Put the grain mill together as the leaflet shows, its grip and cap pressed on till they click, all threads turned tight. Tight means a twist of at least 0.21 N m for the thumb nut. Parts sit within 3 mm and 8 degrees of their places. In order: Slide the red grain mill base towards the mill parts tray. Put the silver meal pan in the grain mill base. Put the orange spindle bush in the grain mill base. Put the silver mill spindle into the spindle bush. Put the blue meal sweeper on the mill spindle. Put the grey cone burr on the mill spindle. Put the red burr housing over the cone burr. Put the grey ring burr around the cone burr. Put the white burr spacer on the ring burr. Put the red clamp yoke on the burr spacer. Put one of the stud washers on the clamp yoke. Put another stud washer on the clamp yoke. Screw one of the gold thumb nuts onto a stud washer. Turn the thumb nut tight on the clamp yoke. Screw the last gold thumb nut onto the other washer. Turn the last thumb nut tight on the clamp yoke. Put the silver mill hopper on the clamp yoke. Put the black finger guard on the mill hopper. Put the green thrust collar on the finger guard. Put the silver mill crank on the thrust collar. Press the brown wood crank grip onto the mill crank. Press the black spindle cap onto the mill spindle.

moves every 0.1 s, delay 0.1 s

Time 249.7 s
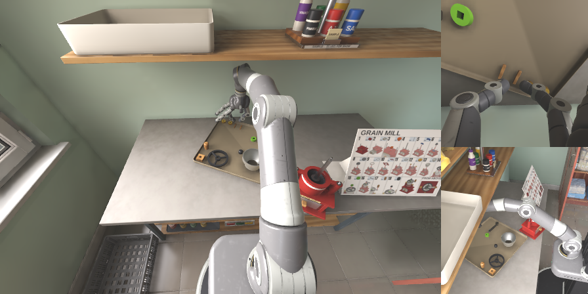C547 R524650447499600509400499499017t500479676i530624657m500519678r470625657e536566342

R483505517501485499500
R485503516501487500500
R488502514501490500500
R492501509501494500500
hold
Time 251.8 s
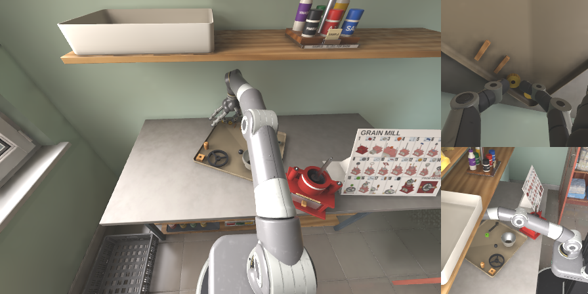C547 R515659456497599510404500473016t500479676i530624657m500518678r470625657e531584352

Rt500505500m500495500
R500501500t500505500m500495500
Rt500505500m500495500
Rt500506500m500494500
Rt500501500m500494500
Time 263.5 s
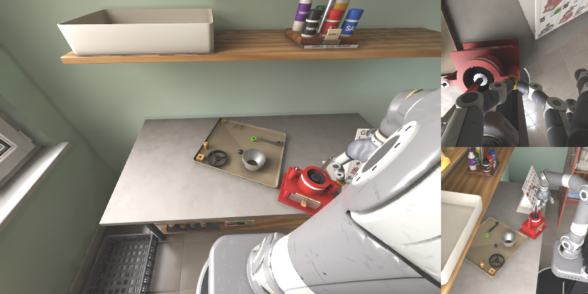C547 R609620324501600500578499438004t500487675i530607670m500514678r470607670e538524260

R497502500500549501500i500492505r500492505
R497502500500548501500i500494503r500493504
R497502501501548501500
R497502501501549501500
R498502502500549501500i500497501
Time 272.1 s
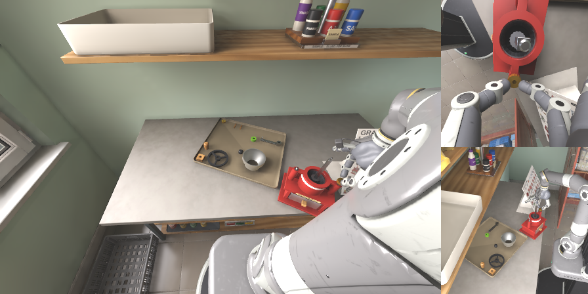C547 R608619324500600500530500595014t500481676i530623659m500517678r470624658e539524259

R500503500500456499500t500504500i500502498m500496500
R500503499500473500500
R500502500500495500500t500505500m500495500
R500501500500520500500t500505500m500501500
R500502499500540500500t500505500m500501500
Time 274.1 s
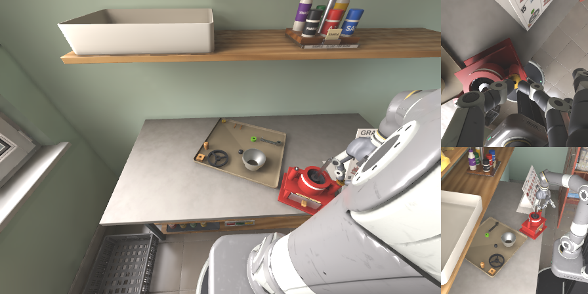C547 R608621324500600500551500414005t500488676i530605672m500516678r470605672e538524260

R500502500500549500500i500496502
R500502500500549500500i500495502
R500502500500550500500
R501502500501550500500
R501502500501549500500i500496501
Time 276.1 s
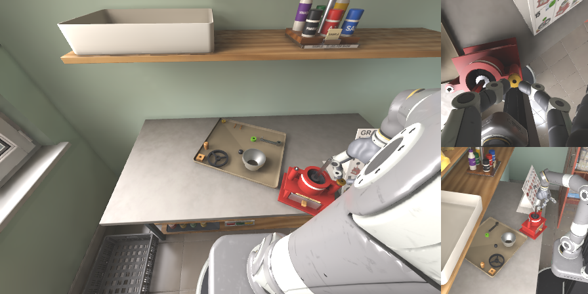C547 R608620324500600500582500443014t500480676i530625657m500517678r470624657e538524260

R500500500500452500500
R500500500500452500500
R499500501500452500500
R500500500500452500500
R500500500500453500500
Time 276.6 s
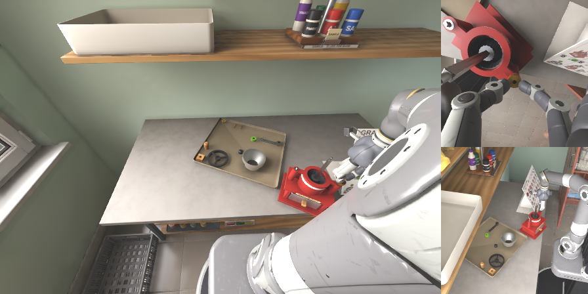C547 R608620324500600500595500533014t500480676i530625657m500517678r470624657e539524259

R500500500500453500500
R500500500500452499500
R500500500500452500500
R500500500500452500500
R500502500500452500500
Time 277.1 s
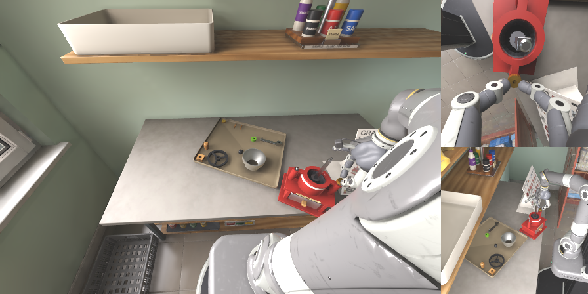C547 R608620324500600500531500595014t500480676i530625657m500517678r470624657e539524259

R499503500500456500500t500505500m500497501
R500503500500473500500t500506500m500496501
R500502500m500495500
R500502499t500506500m500494500
Rt500506499m500493499
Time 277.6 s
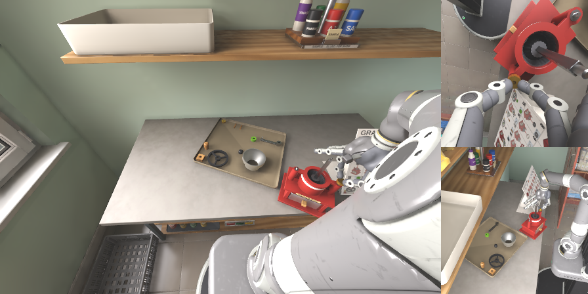C547 R608620324500600501478499598008t500485676i530625657m500516679r470624657e540524259

Rt500506499
Rt500501500m500492499
Rt500509496i500498501m500485493r500498502
R500503499499505500500t500517492i500495504m500472486r500494505
R500503499499523500500t500524487i500493506m500463479r500493506
R500503499499541500500i500492506m500463479r500493506
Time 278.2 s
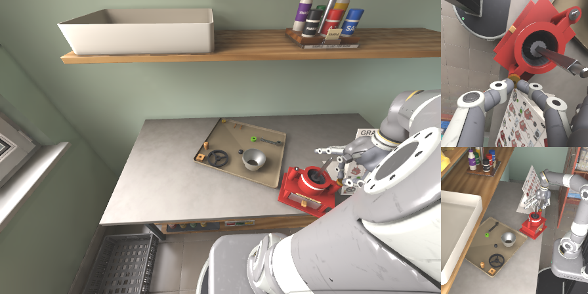C547 R608620324500600501481499598004t500487676i530622659m500515679r470623659e539524258

R500503499500548500500i500492506r500492506
R500503499500549500500i500492506r500492506
R500503499500549501500i500492505r500492506
R500503499500550501500i500492505r500492505
R499503499499550500500i500492505
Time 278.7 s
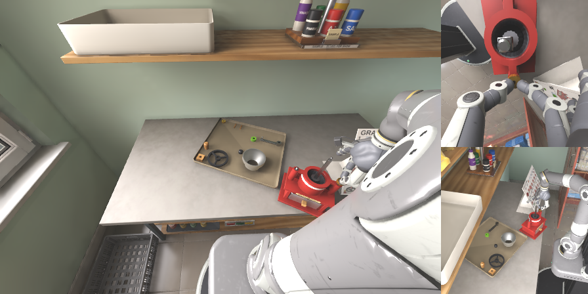C547 R609620324500600501562499579004t500487676i530611668m500514679r470611668e539524259

R499503499499549500500i500492505r500497502
R499503499500549501500i500492505r500496502
R499503499500549501500
R499503500500549501500i500496502r500498501
R499503500500549501500r500497501
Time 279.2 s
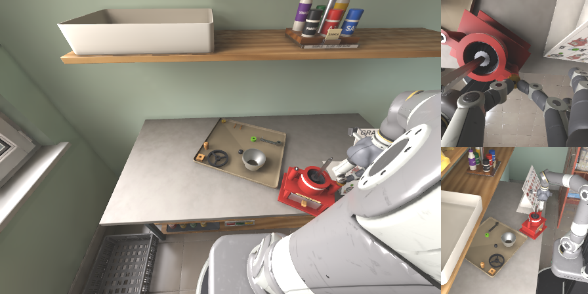C547 R609620324500600501600500497004t500487676i530599675m500514679r470603673e539524259

R499503500500550501500
R499503500499550501500i500499500r500496502
R499503501499549501500i500499500r500496502
R499503501500549500500
R499503501500549500500i500498501r500497501
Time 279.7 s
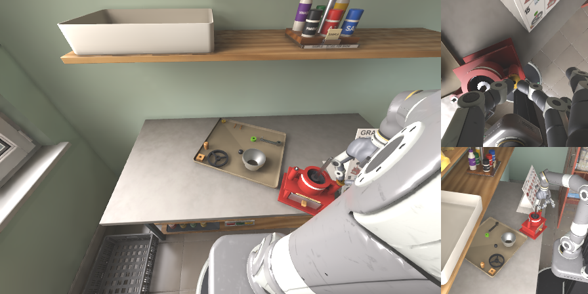C547 R609620324500600500557500418004t500487676i530596676m500514679r470599675e538524260

R500503501501549501500
R500503501501550501500r500498501
R500503501500549500500
R500503501500549500500
R500503501501549500500
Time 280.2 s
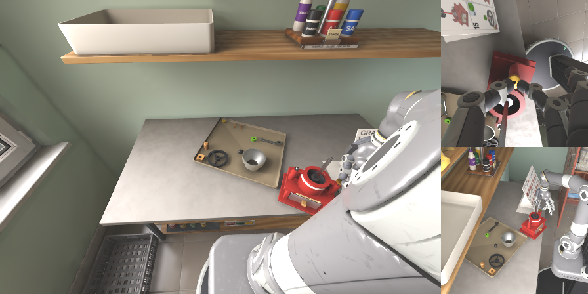C547 R608621324500600500468500405004t500487676i530594677m500514679r470595676e538524260

R501503501501544500500t500523488i500501499m500464480
R501502501500527500500t500515492i500509495m500473487r500509495
R501500501500505500500t500503497i500519490m500490495r500517491
R501499500501479500500t500494499i500522487m500502498r500527482
R501498500501460500500t500493500i500518488m500503499r500522485
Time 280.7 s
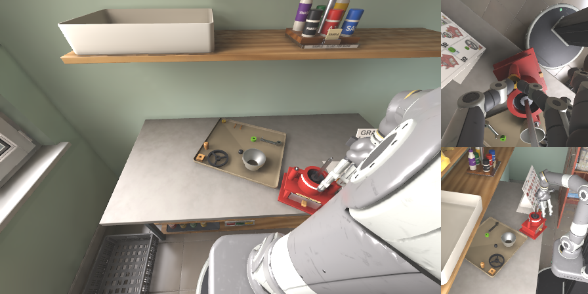C547 R608621324500600499421499438004t500487676i530603673m500514679r470602673e538524261

R501497500501453499500t500493500m500503499r500512490
R500499500500452500500t500496500i500506495r500506495
R500500500500452500500t500499500i500505496m500501500
R500500500500452500500i500505496
R500500500500452500500i500505496
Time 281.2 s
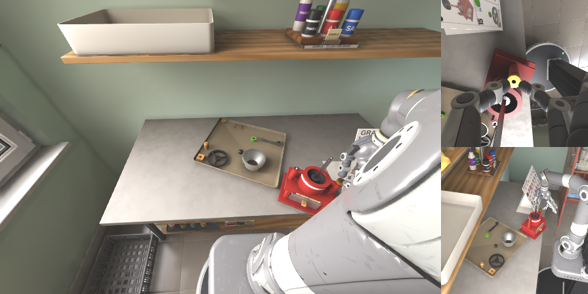C547 R608620324500600500496500400014t500480676i530620661m500517678r470624657e538524260

R500500500500452500500
R500500500500452500500
R500500500500452500500
R500500500500452500500
R500500500500452500500
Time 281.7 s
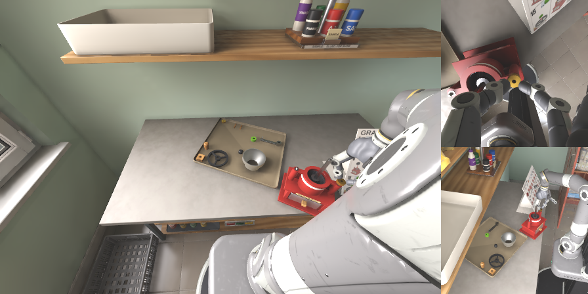C547 R608620324500600500578500437014t500480676i530624657m500517678r470625657e539524260

R500500500500453500500
R500500500500453500500
R500500500500452500500
R500500500500452500500
R500500500500452500500
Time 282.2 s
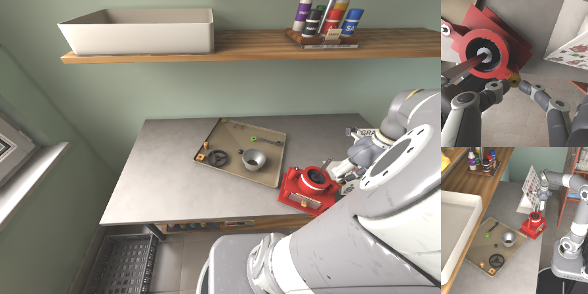C547 R608620324500600500597500525014t500480676i530625657m500517678r470625657e539524259

R500500500500452500500
R500500500500452500500e498500502
R500500500500452500500
R500501500500453500500
R500502501500453500500
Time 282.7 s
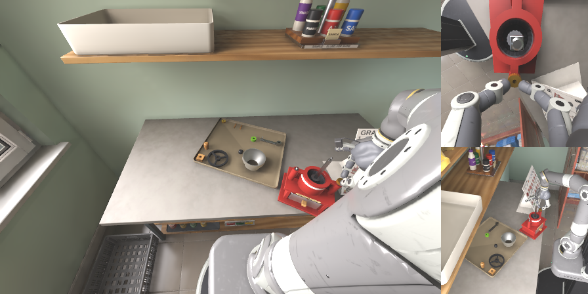C547 R609620324500600500537500593014t500480676i530625657m500517678r470625657e539524259

R500503500500457500500t500505500m500496500
R500503500500475500500
R500502499500497500500m500496500
R500502499500522500500t500505500m500495500
R500502499500541500500t500505500
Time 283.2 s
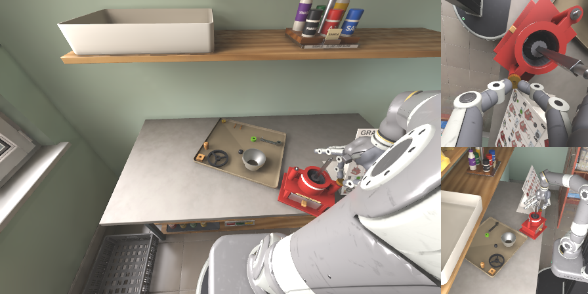C547 R608621324500600500481500598008t500484676i530625657m500516678r470625657e539524259

R501502499499548500500
R501502499499549500500t500505500m500494499
R501502499500550500500t500503499m500493498
R500503499500550500500t500512494i500496504m500481491r500496504
R500503499500549500500t500519490i500493506m500469484r500493506
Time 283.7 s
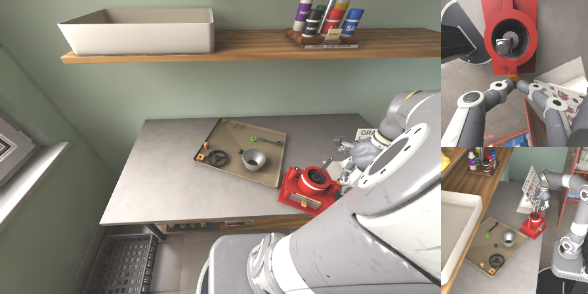C547 R608621324500600500562500578004t500488676i530625657m500515679r470625657e539524259

R500503499500549500500t500522488i500493506m500465480r500493506
R500503499500549500500i500492506r500492506
R500503499500549501500i500492506r500492506
R500503499500550501500i500492506r500492506
R499503499499550501500i500492505r500492505
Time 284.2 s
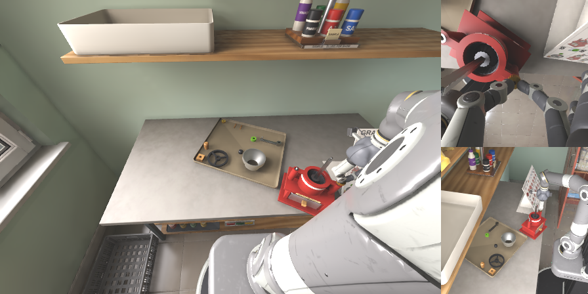C547 R609621324500600501600500497004t500488676i530615665m500515679r470615665e538524260

R499503499499549500500i500492505r500492505
R499503499500549500500i500493504r500493504
R499503499500549501500i500492504r500493504
R499503500500549501500
R499503500500549501500i500494503r500495503
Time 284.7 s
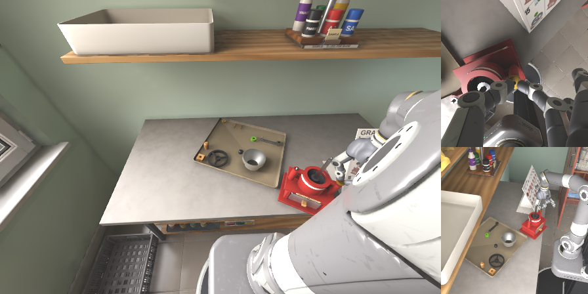C547 R609621324500600500557500418004t500488676i530603672m500515679r470604672e538524260

R499503500500549500500i500494503r500496502
R499503500500549500500
R499503500500550501500
R500503501500550501500
R500503501500549500500r500498500
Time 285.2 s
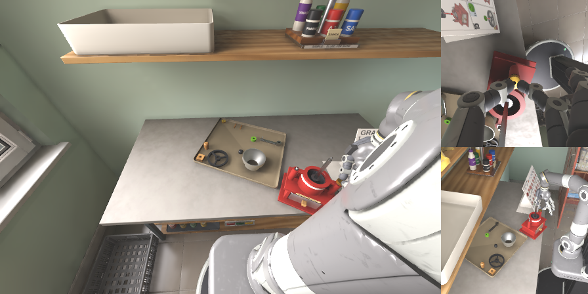C547 R609621324500600500468500405004t500487676i530595676m500514679r470598675e538524261

R500503501500544500500
R500503501501526500500
R500503501501509500500r500499501
hold
hold
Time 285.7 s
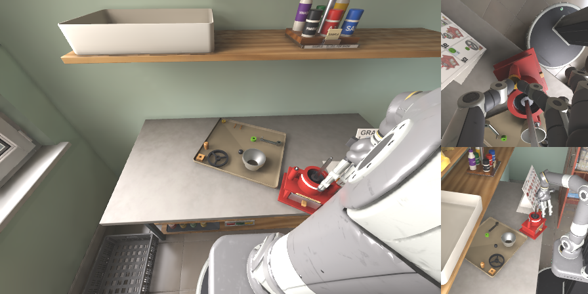C547 R608621324500600500420500440004t500487676i530595676m500515679r470596676e538524261

R500501501m500466481
R500500501500497500500t500514492i500509496m500475487r500509495
R500499501500480500500t500502497i500520488m500491495r500517491
R500497501500461500500t500494499i500521487m500502499r500526483
R500497501500453500500t500493500i500516489m500503500r500521485
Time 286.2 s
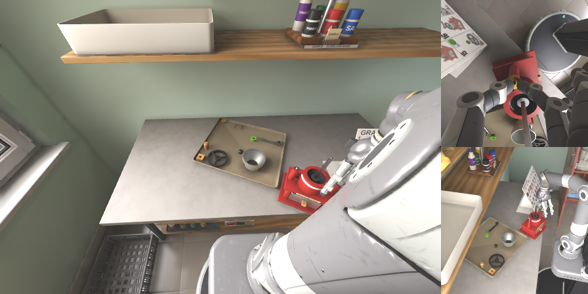C547 R608621324500600500435500424004t500487675i530607670m500514678r470607671e538524261

R500498500501452500500t500493501i500514489m500503500r500514489
R501500500501452500500t500496501
R501500500500452499500m500501500
R500500500500452499500
R500500499500452500500t500501500
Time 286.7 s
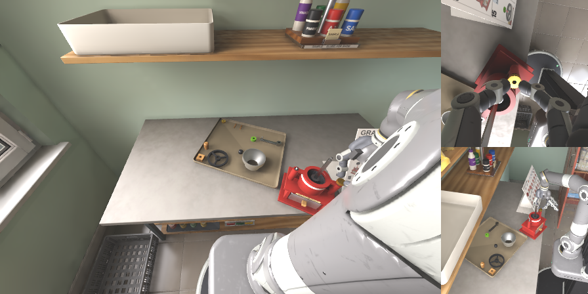C547 R608620324500600500522500402014t500480676i530624657m500517678r470625657e538524260

R500500499500453500500
R500500501500453500500
R500500500500452500500
R500500500500452500500
R500500500500452500500t500499500
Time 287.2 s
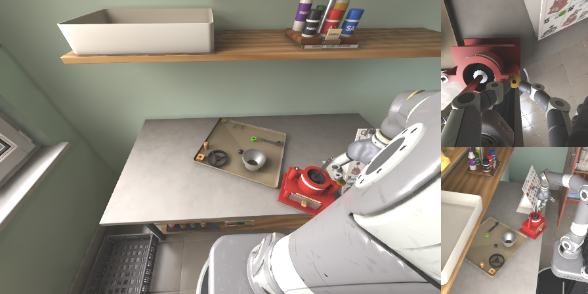C547 R608620324500600501591500460013t500481676i530625657m500517678r470625657e538524260

R500500500500452500500
R500500500500453500500
R500500500500453499500
R500500500500452499500
R500499500499452500500
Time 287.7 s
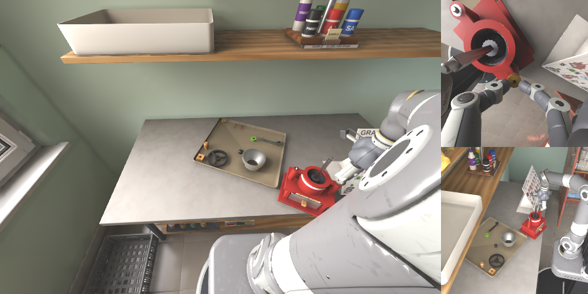C547 R608620324500600501587499549014t500480676i530625657m500517678r470625657e539524259

R500499500499452500500
R500500501500452500500
R500501500500452500500
R500503500500452500500
R500504500500456500500t500504500m500496500
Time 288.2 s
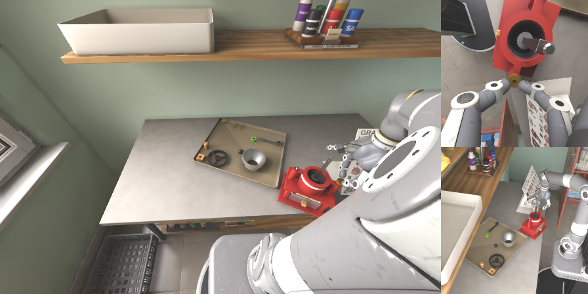C547 R608620324500600500512500599014t500480676i530625657m500517678r470625657e539524259

R500503500500473500500t500505500m500495500
R500502500500495500500
R500502499500520500500t500505500m500495500
R500502499499540500500t500505500m500501500
R500502499499548500500t500505500
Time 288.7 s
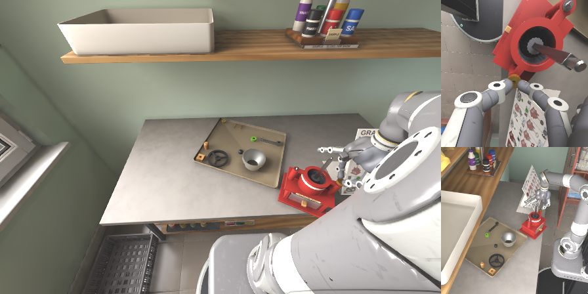C547 R608621324500600501500499600006t500486676i530625657m500515679r470625657e540524259

R500502499500549500500t500505500m500500499
R500502499500550500500t500506497i500498502m500487495r500499501
R501502500500550500500t500513493i500493506m500474489r500495504
R501503500500549500500t500520489m500463481r500491507
R500502499500549500500i500492506r500492507
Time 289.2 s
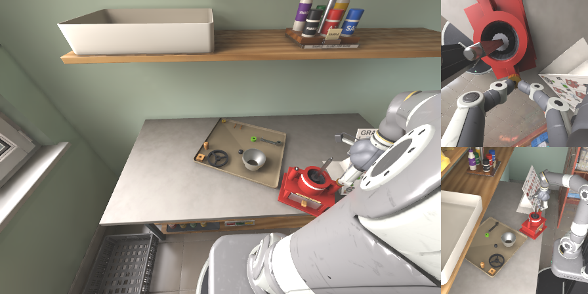C547 R608621324500600500580500560005t500488676i530621660m500516678r470622660e539524259

R500502500500549500500i500492506r500492506
R500502500500549500500i500492506r500492506
R500502499500550500500i500492505r500492506
R500502500500550500500i500492505r500492505
R500502500500549500500i500492505r500493504
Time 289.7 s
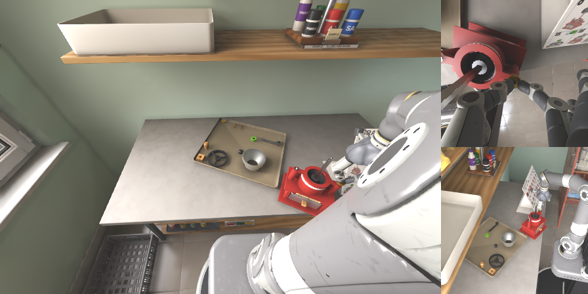C547 R608621324500600500596500471005t500487676i530609669m500515678r470610669e539524260

R500502500500549500500i500492505r500497502
R500502500500549500500i500492505r500496502
R500502500500549500500
R500502500500549500500r500498501
R500502500500550500500i500499500r500497501
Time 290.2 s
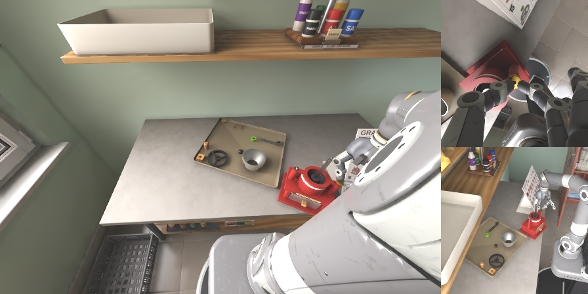C547 R608621324500600500534500406005t500487676i530599675m500515678r470602673e538524260

R500502500500550500500
R501502500500549500500
R501502500501549500500i500498501r500496502
R501502500501549500500
R501502500500546500500t500521489i500497501r500496502
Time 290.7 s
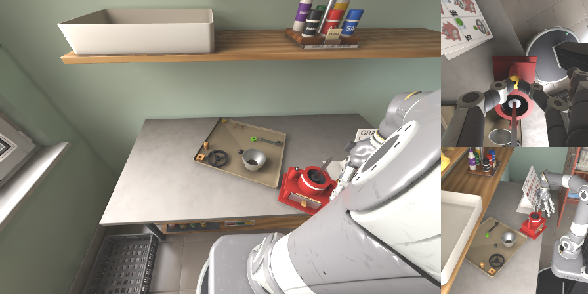C547 R608621324500600500444500417005t500487676i530597675m500515678r470598675e538524260

R501501500500529500500t500515492i500506497m500473487r500505497
R501500500500507500500t500503497i500517490m500489495r500517490
R501498499500482500500t500494500i500521487m500500499r500523485
R501497499500462500500t500493500i500518488m500502500r500520487
R501497500500453500500t500493501i500515489m500503500r500514490
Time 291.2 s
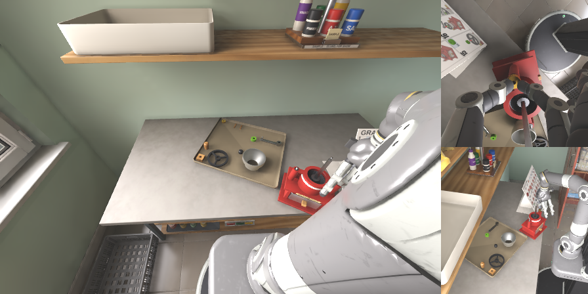C547 R608621324500600500434500425006t500485675i530613666m500515678r470614665e538524260

R500499500500452500500t500496501r500508494
R500500500500453500500t500499500m500501500
R500500500500453500500i500502498
R500500500500452500500
R500500500500452500500r500502498
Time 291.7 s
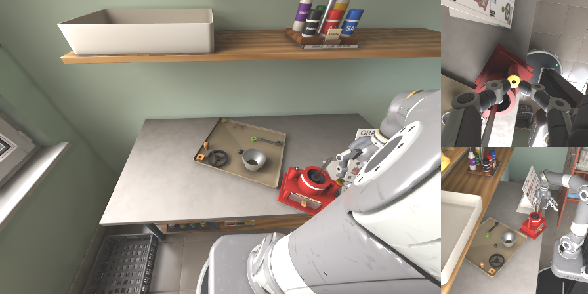C547 R608620324500600500520500402013t500481676i530624657m500517678r470623658e538524260

R500500500500453500500
R500500500500453500500
R500500500500453500500
R500500500500453500500
R500500500500453500500
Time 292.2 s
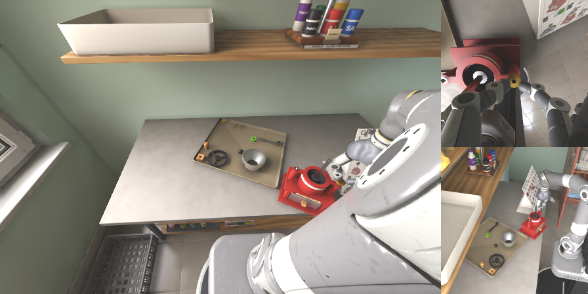C547 R608620324500600500590500457013t500481676i530625657m500517678r470623659e539524259

R500500500500453500500
R500500500500452500500
R500500500500452500500
R500500501500453500500
R500500500500453500500
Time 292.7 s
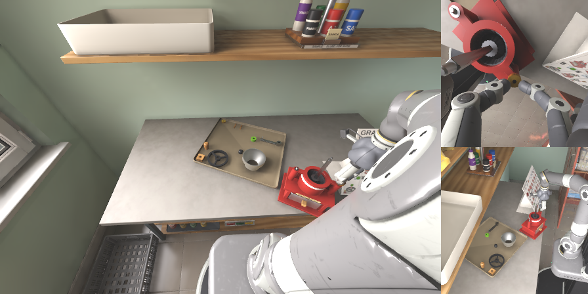C547 R608620324500600500588500547013t500481676i530625657m500517678r470623659e539524259

R500500500500453500500
R500500500500453500500
R500502500500453500500
R500503500500456500500t500504500m500496500r500502498
R500503500499473500500t500505500
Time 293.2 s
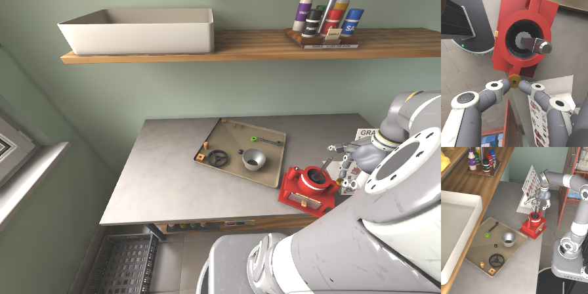C547 R608621324500600501517499599013t500481676i530625657m500517678r470623659e540524258

R500502500m500496500
R500502499500499500500t500505500m500501500
Rt500505500
Rt500505500
Rt500502500m500499500
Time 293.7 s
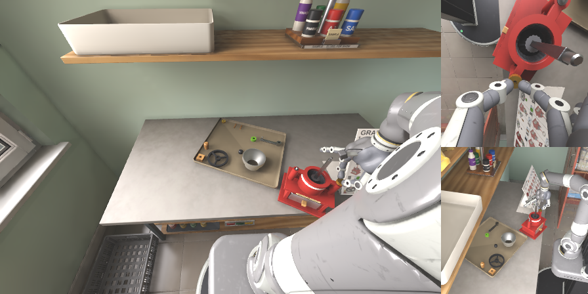C547 R609621324500600501501499600007t500487676i530625657m500517678r470622659e540524259

R500502501500504500500t500508496i500497503m500486495r500501499
R500502501500522500500t500516492i500493506m500474488r500497502
R500502500500540500500t500521489m500465482r500494505
R500502500500548500500i500492506r500492506
R500502500500550500500i500492506r500494504
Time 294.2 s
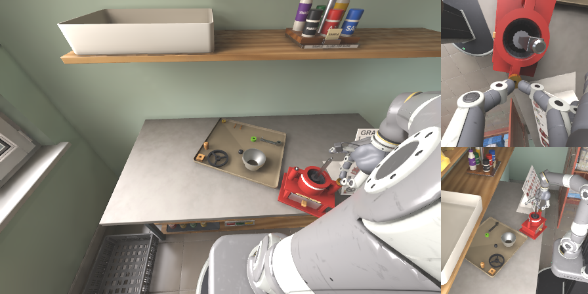C547 R609621324500600500540500592004t500489675i530619662m500516678r470615665e540524259

R500502500500550500500i500492506r500496503
R500502500500549500500i500492505r500499501
R500502500500549500500i500492505r500501499
R500502500500550500500i500492505
R500502500500550500500i500492505
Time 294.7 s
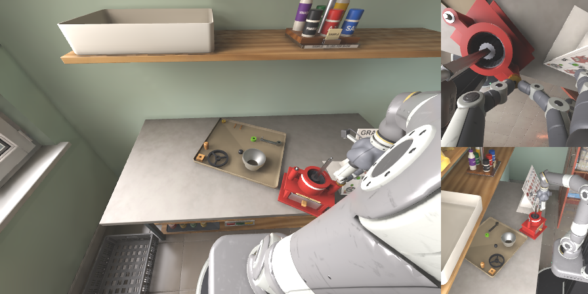C547 R608621324500600500598500522004t500488675i530607670m500516678r470608670e539524259

R501502500500549500500i500492504r500497502
R501502500500549500500i500495502r500495503
R501502500500550500500i500497501
R501502500500550500500i500496502r500498501
R501502500500550500500r500498501
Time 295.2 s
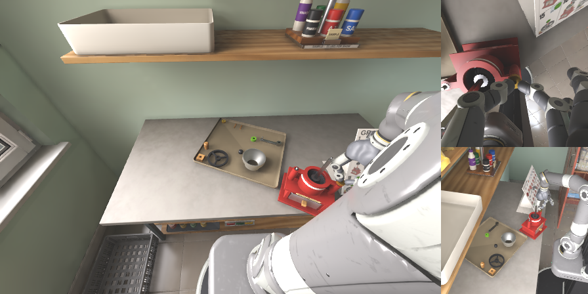C547 R608621324500600500575500434004t500488676i530598675m500516678r470603673e539524260

R501502500500550500500
R501502500500548500500
R500500500500498500500r500498501
hold
hold
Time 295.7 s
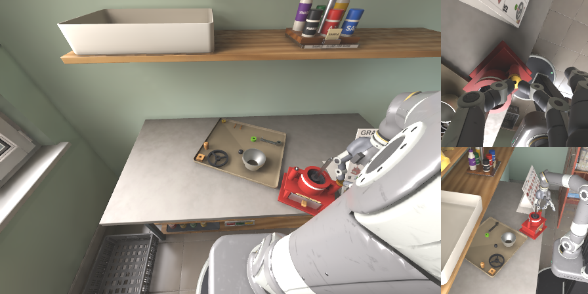C547 R608621324500600500537500407004t500488676i530595677m500516678r470602674e539524260

Rr500498501
hold
R501500500500500500500
R501501500500513500500
R501503501500533500500
R501504501500544500500
